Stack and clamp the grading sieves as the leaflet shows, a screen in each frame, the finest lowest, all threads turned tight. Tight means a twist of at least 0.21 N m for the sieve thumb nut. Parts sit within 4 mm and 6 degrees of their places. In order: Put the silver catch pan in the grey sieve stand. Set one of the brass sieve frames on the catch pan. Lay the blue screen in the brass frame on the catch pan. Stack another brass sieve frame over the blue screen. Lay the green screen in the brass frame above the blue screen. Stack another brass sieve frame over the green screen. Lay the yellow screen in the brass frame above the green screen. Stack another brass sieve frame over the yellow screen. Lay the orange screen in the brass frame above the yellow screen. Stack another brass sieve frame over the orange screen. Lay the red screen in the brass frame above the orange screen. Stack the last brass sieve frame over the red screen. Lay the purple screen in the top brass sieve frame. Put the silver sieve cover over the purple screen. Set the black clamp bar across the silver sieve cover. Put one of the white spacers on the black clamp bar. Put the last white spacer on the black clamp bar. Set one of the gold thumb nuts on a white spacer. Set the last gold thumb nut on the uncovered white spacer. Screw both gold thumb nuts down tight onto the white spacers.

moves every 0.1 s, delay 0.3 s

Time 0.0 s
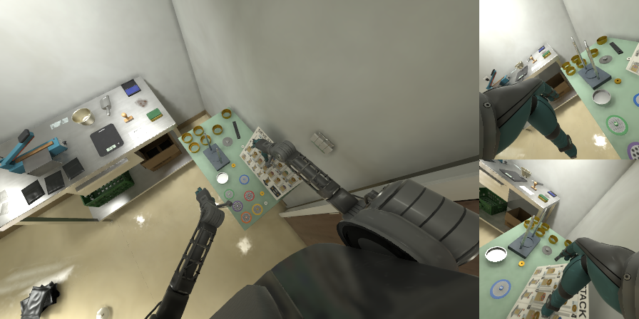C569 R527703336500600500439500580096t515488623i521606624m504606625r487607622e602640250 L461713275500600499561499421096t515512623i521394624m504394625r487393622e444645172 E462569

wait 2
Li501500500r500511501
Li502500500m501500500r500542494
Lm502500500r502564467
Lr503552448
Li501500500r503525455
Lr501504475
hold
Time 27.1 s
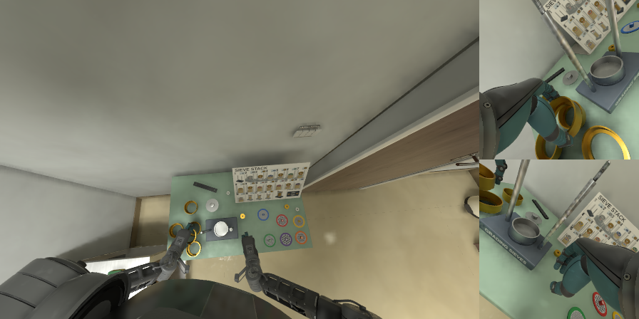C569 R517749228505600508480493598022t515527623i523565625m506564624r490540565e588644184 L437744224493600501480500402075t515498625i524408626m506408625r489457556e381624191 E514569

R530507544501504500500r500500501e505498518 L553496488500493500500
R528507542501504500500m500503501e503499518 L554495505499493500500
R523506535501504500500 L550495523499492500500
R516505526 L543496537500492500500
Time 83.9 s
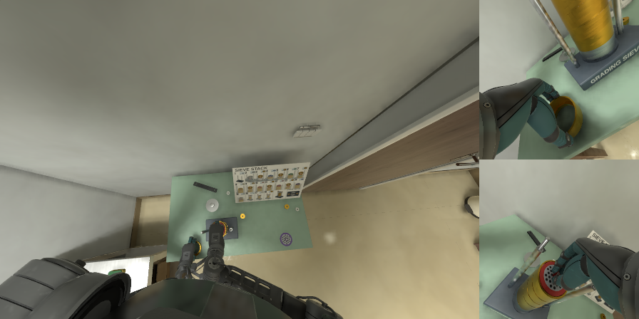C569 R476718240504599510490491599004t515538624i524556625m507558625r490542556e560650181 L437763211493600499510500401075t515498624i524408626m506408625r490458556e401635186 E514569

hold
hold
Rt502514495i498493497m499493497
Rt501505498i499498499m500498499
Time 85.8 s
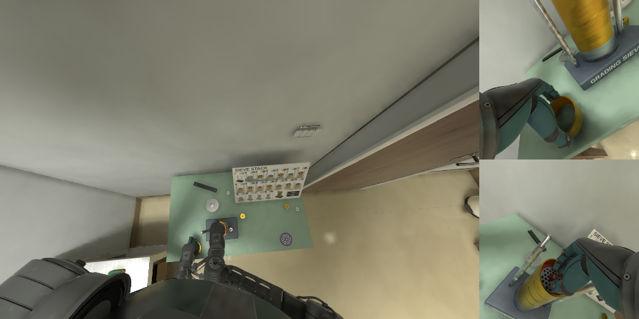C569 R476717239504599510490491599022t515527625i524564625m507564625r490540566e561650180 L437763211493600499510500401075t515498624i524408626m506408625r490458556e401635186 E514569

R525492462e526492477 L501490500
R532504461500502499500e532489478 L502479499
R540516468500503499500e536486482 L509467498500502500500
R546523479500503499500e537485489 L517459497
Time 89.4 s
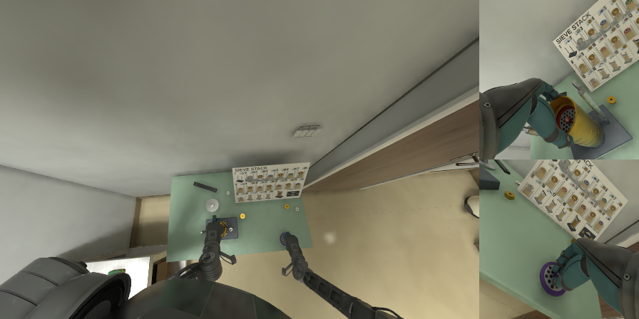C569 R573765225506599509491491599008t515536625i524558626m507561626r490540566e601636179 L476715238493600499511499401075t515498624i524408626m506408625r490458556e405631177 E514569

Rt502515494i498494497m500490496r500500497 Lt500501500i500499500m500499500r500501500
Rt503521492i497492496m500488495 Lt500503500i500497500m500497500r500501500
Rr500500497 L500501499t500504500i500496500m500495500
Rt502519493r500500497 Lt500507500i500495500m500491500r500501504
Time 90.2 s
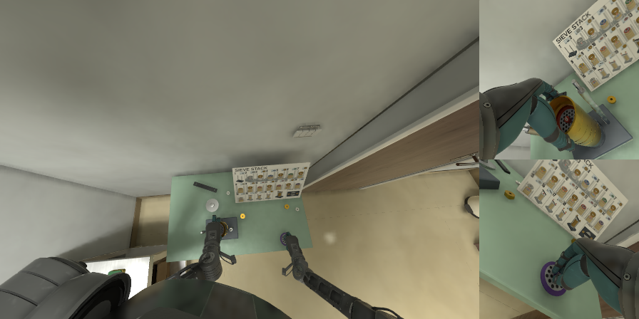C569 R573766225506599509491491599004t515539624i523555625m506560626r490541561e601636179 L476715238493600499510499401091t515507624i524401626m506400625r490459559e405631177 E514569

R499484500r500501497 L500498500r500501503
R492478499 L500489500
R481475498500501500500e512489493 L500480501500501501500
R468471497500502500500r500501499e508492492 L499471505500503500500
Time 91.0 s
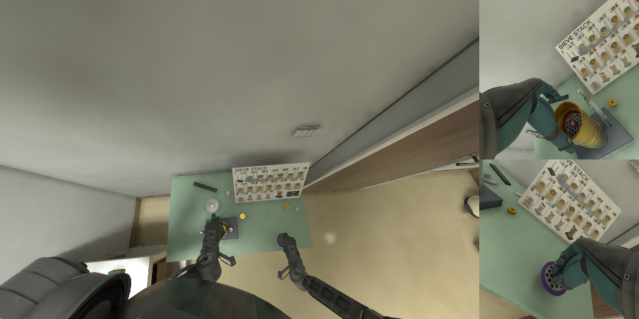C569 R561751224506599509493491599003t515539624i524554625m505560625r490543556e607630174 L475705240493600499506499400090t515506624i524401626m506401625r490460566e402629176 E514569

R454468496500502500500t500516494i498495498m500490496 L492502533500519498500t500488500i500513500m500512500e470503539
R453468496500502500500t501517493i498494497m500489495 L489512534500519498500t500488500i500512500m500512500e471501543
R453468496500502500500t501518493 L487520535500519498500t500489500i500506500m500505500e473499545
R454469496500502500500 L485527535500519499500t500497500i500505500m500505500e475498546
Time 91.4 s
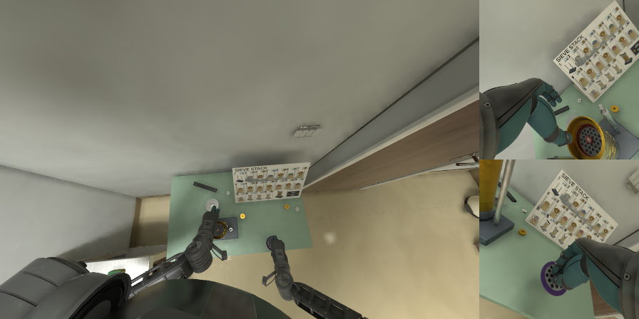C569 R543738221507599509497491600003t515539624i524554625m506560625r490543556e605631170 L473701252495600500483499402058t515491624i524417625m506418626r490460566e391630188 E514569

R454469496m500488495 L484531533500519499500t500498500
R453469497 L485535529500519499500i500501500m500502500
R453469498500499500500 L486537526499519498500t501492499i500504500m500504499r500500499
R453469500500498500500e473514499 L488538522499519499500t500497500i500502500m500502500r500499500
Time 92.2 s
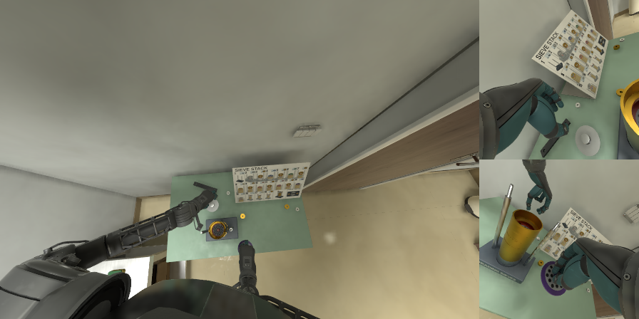C569 R504712219507599510498490600003t515539624i524554624m506560626r490543556e587641166 L462727275498600501434500425033t515477624i524428625m506429625r490459565e379629222 E514569

R453487524500496501500 L494546492499515499500
R463493532500497501500e466512522 L497537488499511500500
R473498538500498500500e473510526 L499525491500507500500
R485501535500498500500t500513495i499496499m499490495 L500512495500504500500
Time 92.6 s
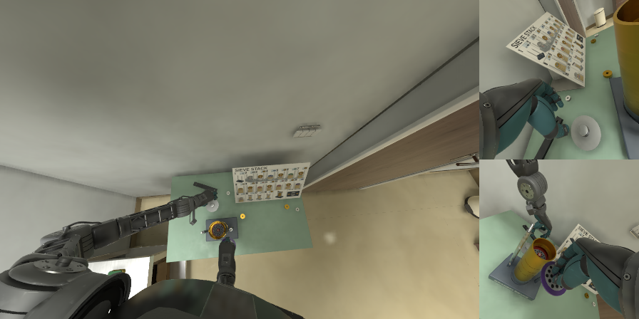C569 R484705225507599510493491599003t515539624i524554625m507561626r490543556e570647169 L459746275500600500418500443038t515479624i524427625m506426625r490460566e384632234 E514569

R492502524t500512495
R498501512t500513495
R499500505
hold
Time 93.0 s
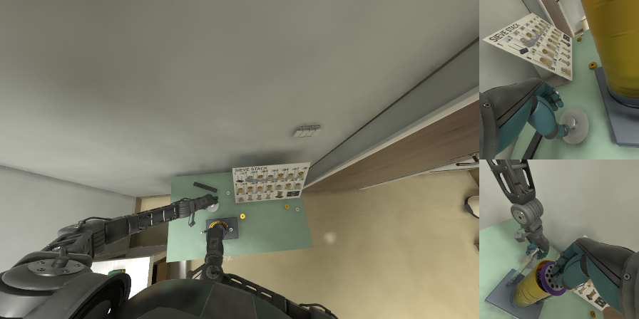C569 R476704238506599509490491599003t515539624i524554625m506560625r490543556e562650177 L458753272500600500414500449038t515479624i524427625m506426625r490460566e387634236 E514569

hold
R499506500500500501500 L499508499
R498512499500500502500 L499515498
R498514499 L499520498
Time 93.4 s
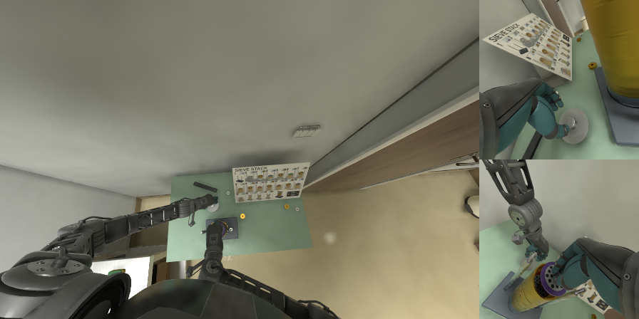C569 R476704240506599509490491599003t515539624i524554625m506560625r490543556e561650178 L459753272500600500414500449038t515479624i524427625m506426625r490460566e387634236 E514569

R499512500 L500520499t500494500i500506500m500505500
R499512500 L499519500t500488500i500512500m500511500
R500513500 L500515500i500512500m500511500
R500514500 L500509500t500498500i500502500m500502500
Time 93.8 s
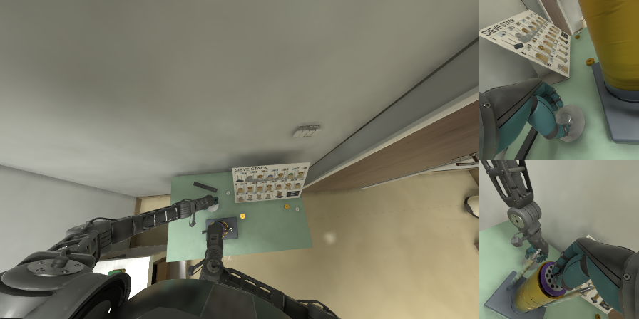C569 R475709239504599509490491599003t514539624i524554625m506560625r490543556e561650178 L458760272500600500414500449036t515479624i524428625m506427625r490460566e392638235 E514569

R500513500 Lt500496498i499500499m500499499r500500499
R500509499 L499501499t501488496i499502498m500502498r500500497
Lt502482494i499507497m500507497
Lt502485495r500500497
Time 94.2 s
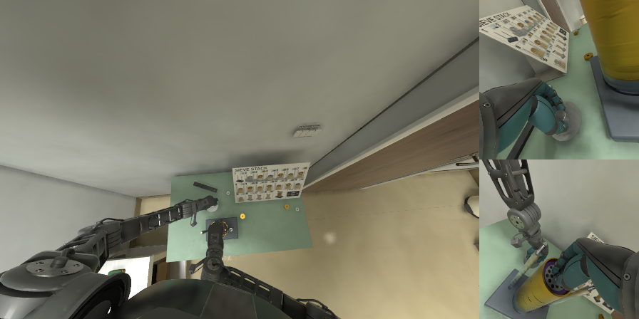C569 R475715239505599509490491599003t514539624i524554625m506560625r490543556e560650179 L458764272500600500414500449024t515472624i524435626m506433625r490460566e396640235 E514569

Rt500516494i499495498m500488495 Lt501484496i499510498m500509497r500500497
Rt500513495i499496498m500491496 Lr500500497
Rt500504499i500499500m500497499 Lr500500497
Rt500499500i500502500m500501500 Lt502484495r500500497
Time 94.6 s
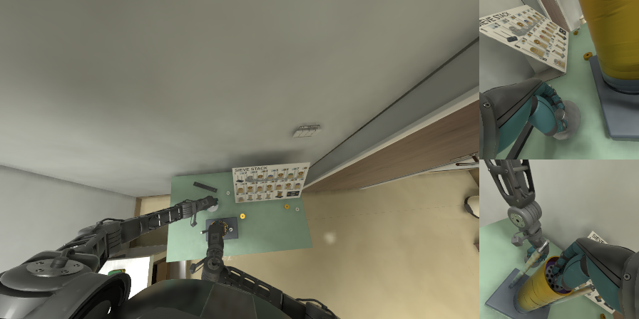C569 R475715239504599509490491599003t514539624i524554625m506560625r490543556e560650179 L458764271500600500414500449021t515469623i524435625m506433625r490460563e396640235 E514569

Rt500497500i500504500m500503500
Rt500495500i500505500m500505500 Lr500499497
Rt500492500i500508500m500505499r500498504
Rt501491501i500507501r500499505
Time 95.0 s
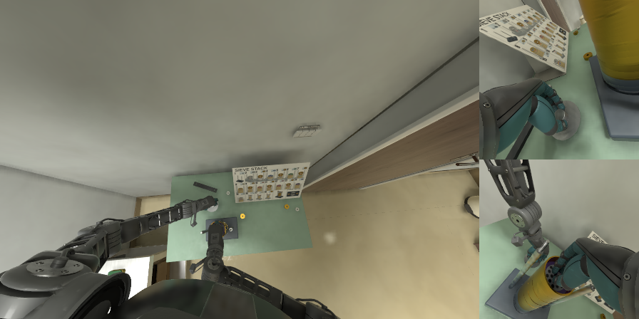C569 R475715239504599509490491599006t514538624i524555625m506562626r490543556e560650179 L458764271500600500414500449020t515470624i524436625m507434625r490460559e396640235 E514569

Rt501491501i500504501m500498500r500500506 Lr500499499
Rt501492501r500499506
Rt501493501r500499505
R501499499 L500498500r499499499
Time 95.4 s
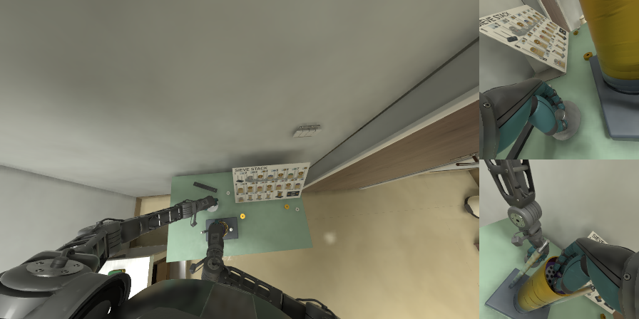C569 R475715239504599509490491599018t515532624i524564625m506566625r490542561e560650179 L458764271500600500414500449020t515470624i524436625m507434625r490459557e396640235 E514569

R501491499 L500490500
R501481500e504500500 L500479499
R501470504500501501500t500502500e505500500 L500464499500499500500
R505466509t500504500e506500501 L501453500500498500500
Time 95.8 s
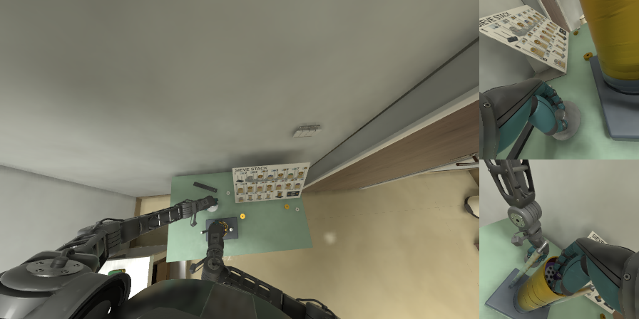C569 R475714239505599509490491599022t516526625i524563626m506563625r490541566e560650178 L458763271500600500414500449020t515470624i524436625m507434625r490457556e395639235 E514569

R514469521499503500500t499505500e508500504 L503446499500495500500
R524477532499505500500e511500509 L505445497500493500500
R534490537499506501500e517499511 L508445494500489499500
R540502535499506501500e523498510 L510448494500486499500e483486475
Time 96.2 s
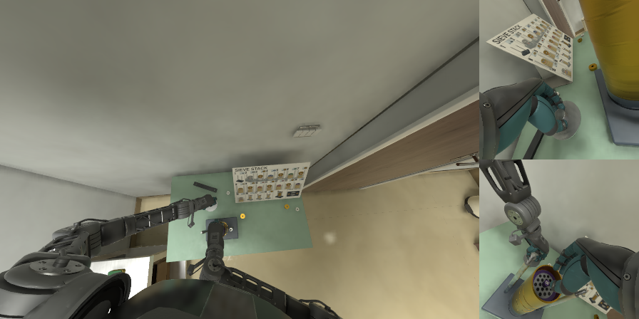C569 R477702243504600509492492599020t515529625i524563626m506563625r490541566e563650179 L458745271499600500416499446020t515470624i524436625m507434625r489457555e382631233 E514569

R545514529499505501500 L511456492500483500500e491493471
R547521524500504501500 L512463493500482500500e499500469
R549527517500503501500 L512471491500481500500e505505466
R548530512500503501500 L512477491500481500500e510508466
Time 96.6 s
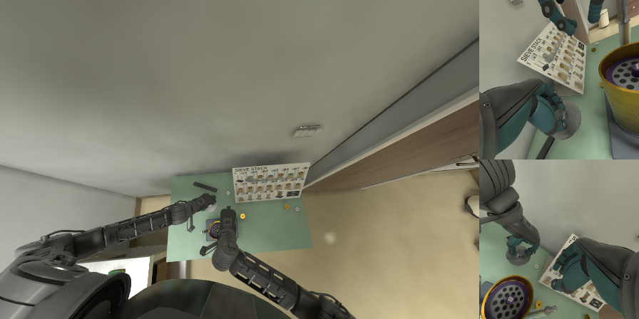C569 R493701257503600507501493600018t515530625i524563626m506563625r490541566e571649183 L462724269500600500427500431020t515470624i524436625m507434625r489457555e375625223 E514569

R548530509500504501500 L511479491500481500500e514509466
R548530506500505500500 L511480491500481500500e517509466
R549530504500505500500 L512480490501481500500e520510466
R549531503500505500500 L512481490501481500500
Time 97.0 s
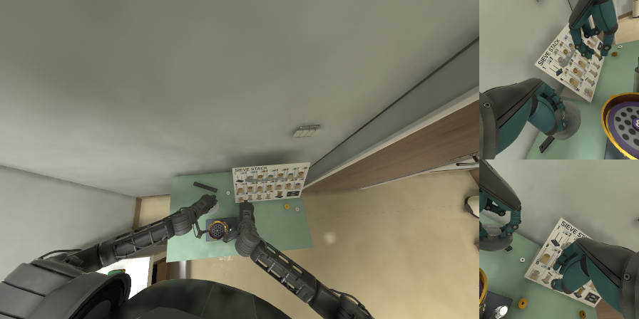C569 R512713263502600506505494600018t515530625i524563626m506563625r490541566e584646183 L466714265500600499448500414020t515470624i524436625m507434625r489457555e378627210 E514569

R550530502500506500500 L513482487500482500500
R548530500500506500500 L512483484500482500500
R548530500500506500500e514492498 L510486476500482500500
R550529500500506500500e513492500 L507490468500482500500
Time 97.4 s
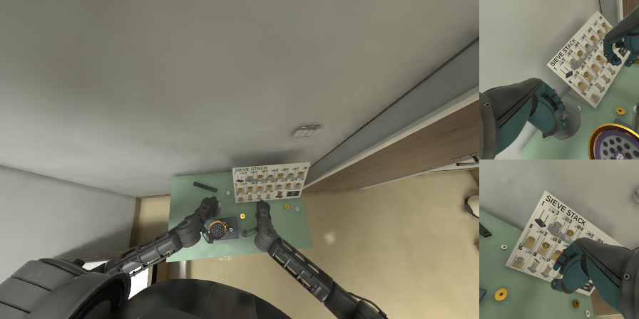C569 R533725265502600506513494599018t515530625i524563626m506563625r490541566e592642181 L471706261500600500473500404020t516470624i524436625m507434625r489457555e387631196 E514569

R550528503501505500500e511493501 L506494461500483501500
R550529502500504500500 L505497458500485501500
R550529502500503500500 L504498463500488500500e512488473
R550528503500503500500 L503499474500493500500
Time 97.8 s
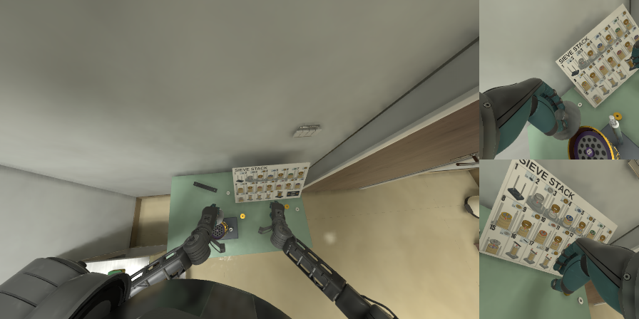C569 R553737265502600505521494598018t515530625i524563626m506563625r490541566e597639181 L475701250500600500498500400020t516470624i524436625m507434625r489457555e397629180 E514569

R550527504 L502499487500497500500
R550526505500502500500
R548526505e497502512 L500500500
R544524505501501501500e494504513
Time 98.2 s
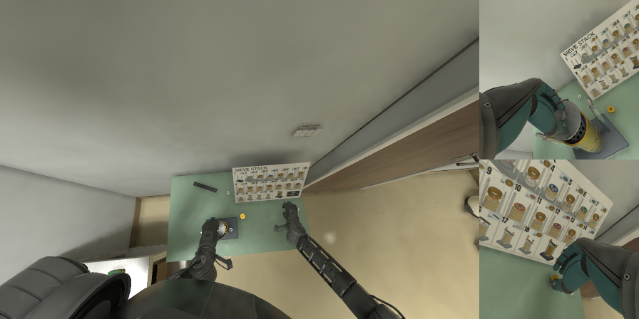C569 R571747266502600505524495597018t515530625i524563626m506563625r490541566e599638182 L476700238500600500510500400020t516470624i524436625m507434625r489457555e400625173 E514569

R535518504501501500500
R524513502
R511506502
R504502501500500500500
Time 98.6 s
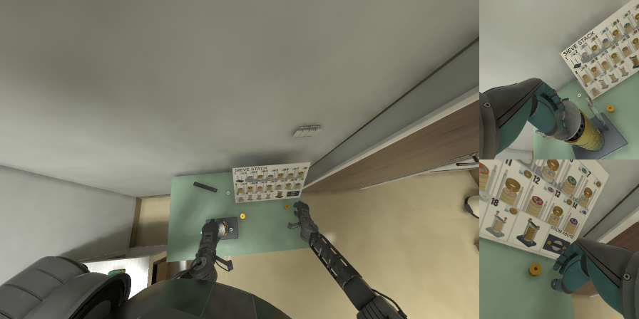C569 R592758268501600505526495596018t515530625i524563626m506563625r490541566e597640187 L476700238500600500510500400020t516470624i524436625m507434625r489457555e401625172 E514569

hold
hold
hold
Rt500495501i500506501m500497498
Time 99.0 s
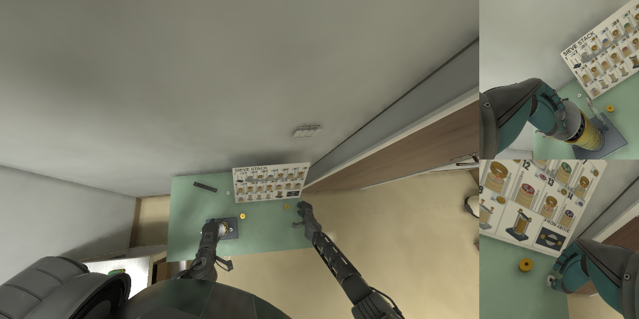C569 R594759269501600505526495596018t515530625i524563626m506563625r490541566e596640188 L476700238500600500510500400020t516470624i524436625m507434625r489457555e401625172 E514569

Rt500483502i498520502m499485486
Rt500468501i495533501m499482468
Rt501466499i496534498m500485458
Rt501473496i495523495m501495465
Ri495511496m501500482
Rt500493498m500500492
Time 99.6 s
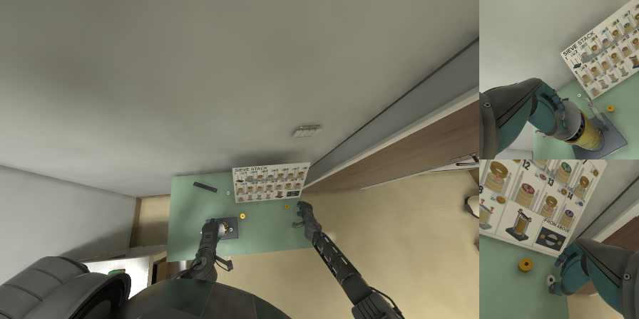C569 R594759269501600505526495596036t515515627i522583628m505549610r490541566e596640188 L476700238500600500510500400020t516470624i524436625m507434625r489457555e401625172 E514569

hold
hold
hold
hold
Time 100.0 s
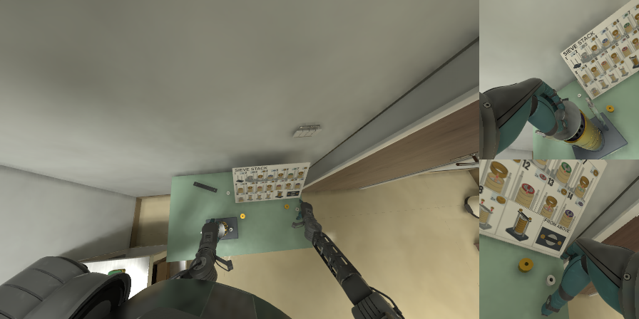C569 R594759268501600505526495596070t515488623i516602625m506544575r490541566e596640188 L476700238500600500510500400020t516470624i524436625m507434625r489457555e401625172 E514569

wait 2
Rt500513502i500492501 L500508500
Rt500516501i500488501 L500515500500500499500
Rt500514499i500490500 L500516500
Rt500509494 L500513500
R500501500t500510488i500494490 L500511500
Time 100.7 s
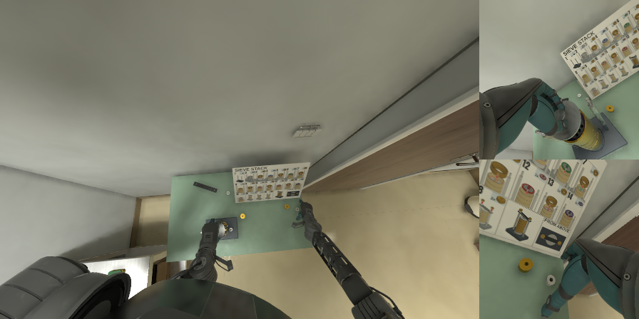C569 R594759268501600505526495596061t515494624i515597626m506544574r490541566e596640188 L476702238500600500510500400020t516470624i524436625m507434625r489457555e401626172 E514569

Rt500511484i500490483 L500510500
R500500500t501511487i501490483 L500506500
Rt501511493i501491490 L500502500500500499500
Rt500503499i500501501
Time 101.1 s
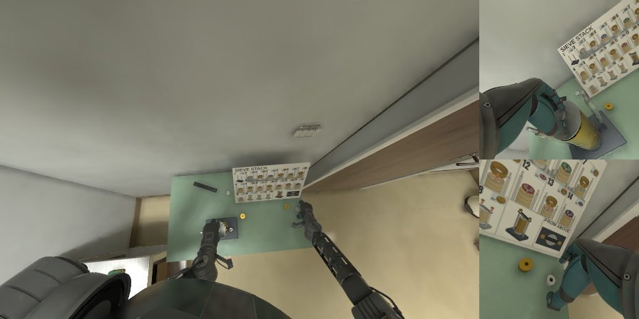C569 R594760268501600505526495596039t516510617i515585622m506543574r490541566e596641188 L476708238501600500510500400020t516470624i524436625m507434625r489457555e402627173 E514569

Rt500504498i500496498m501500499r500500499
Rt500502499i501494499m501500500r500500501
Ri500498497
Ri500496500
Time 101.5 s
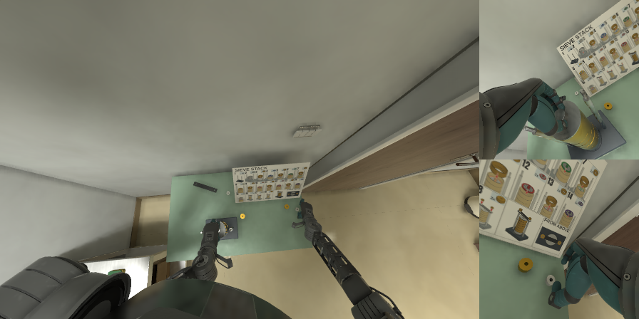C569 R594759268501600505526495596025t516520607i516577610m506543574r490541566e596641188 L476709238502600500510500400020t516470624i524436625m507434625r489457555e402627174 E514569

Ri500497499r500500499
Ri500497500r500499500
Rt500501499i500497499r500500499
Rt501500500i500499500 L500501500t500490497i499505498m500505498
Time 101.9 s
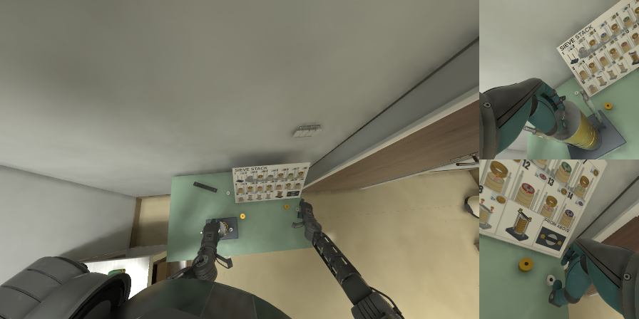C569 R594759268501600505526495596020t516523606i517572607m507543574r490541566e596641188 L476709238502600500510500400020t516470624i524436625m507434625r489457555e402627173 E514569

Rt500500501i500501501r500501500 Lt500498500i500501500m500501500
Rt500500501r500500501 Lt500502500i500498500m500498500
Lt500504500i500496500m500496500
Lt500506500i500493500m500494500r500501502
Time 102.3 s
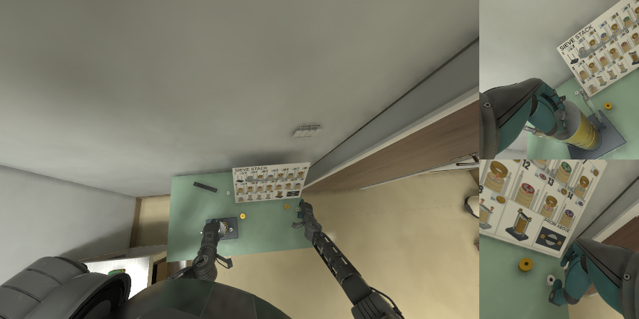C569 R594759268501600505526495596018t517523606i517569607m507543574r490541565e596641188 L476709238502600500510500400021t515471624i524435625m507434625r489457555e402627174 E514569

L500500500t500506500m500494500r500501505
Lm500498500r501503506
Lr501502506
Lr500501505
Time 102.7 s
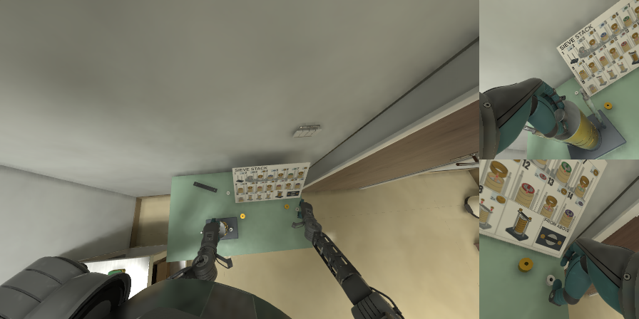C569 R594759268501600505526495596019t517523607i517571608m507543574r490540566e596641188 L476709238502600500510500400033t515476624i524429625m507428625r489458557e402627174 E514569

Lr500500504
L500496500m500500501
L500487500
L499479502r500500501
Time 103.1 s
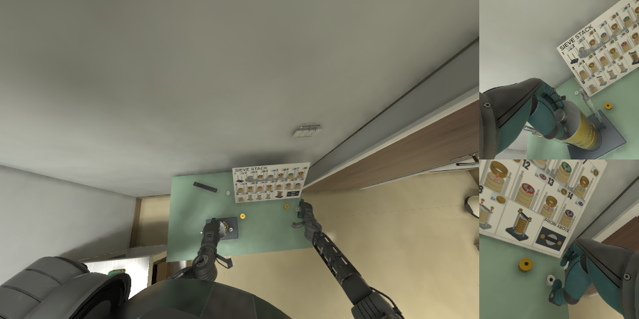C569 R594759268501600505526495596019t517523607i517571608m507543574r490540566e596640188 L476709238502600500510500400035t515478624i524428625m507428625r490460564e402627174 E514569

L497476508
L492479518500501501500t500501500i500499500m500499500
L485488531500502501500e487505516
L481500540500504500500
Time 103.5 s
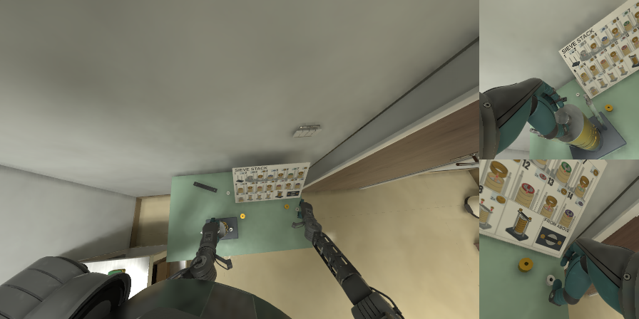C569 R594759268501600505526495596019t517523607i517571608m507543574r490540566e596640188 L476702239502600500510500400036t515478624i524428625m507428626r490460566e400625172 E514569

L479513545500505500500
L480524543500506500500
L481532539500506500500
L482537536500506500500
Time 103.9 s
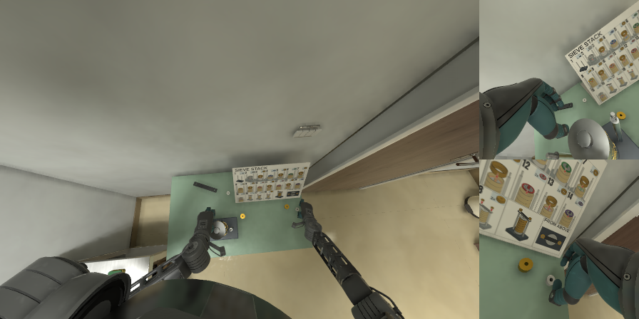C569 R594759269501600505526495596019t517523607i517571608m507543574r490540566e596640188 L470700251501600500506500400037t515479624i524427625m507427626r490460566e396627178 E514569

L483539534500507500500
L484540533500507501500
L484540533500507501500e497510534
L484540533500507500500
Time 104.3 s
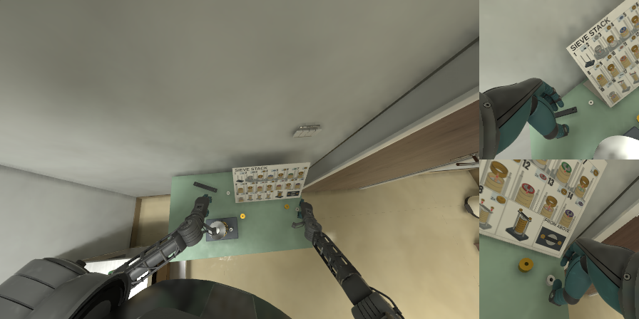C569 R594759268501600505526495596019t517523607i517571608m507543574r490540566e596640188 L461716269501600499496499400037t515479624i524427625m507427626r490460566e391633193 E514569

L483540533500507500500
L483540532500507500500
L483539533500508500500
L483538533500508500500
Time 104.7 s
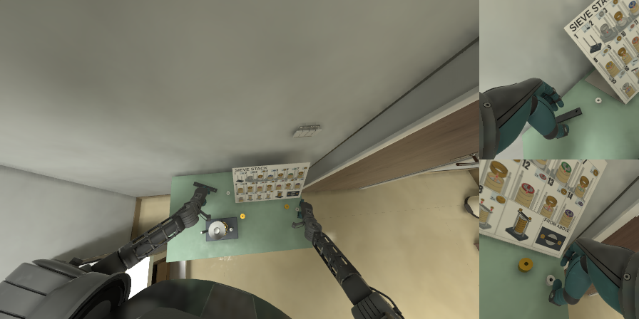C569 R594759269501600505526495596019t517523607i517571608m507543574r490540566e596641188 L454732282500600499486499401037t515479624i524427625m507427626r490460566e391637207 E514569

L484536531500507500500
L487532526500505500500
L490524520500504500500
L493515512500503500500
